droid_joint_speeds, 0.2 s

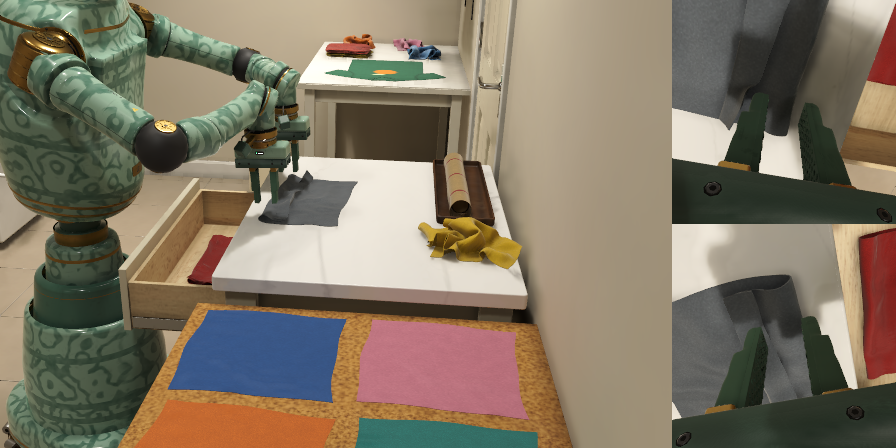R joints 74 28 -75 102 105 -118 22, 477 -101 877, 6 0 -100, -100 5 -6, 27. L joints 75 30 -76 100 105 -115 12, 490 117 876, 7 0 -100, -100 7 -7, 25. Torso joints 296. Base. Camera 781 -1632 1461, -9 92 -38, 99 11 2

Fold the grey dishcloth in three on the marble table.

[0.00, 0.00, 0.00, 0.00, 0.02, 0.00, 0.02, 0.77, -0.01, 0.05, 0.00, 0.05, 0.00, 0.02, 0.04, 0.78, 0.000, 0.000, 0.000, 0.00]
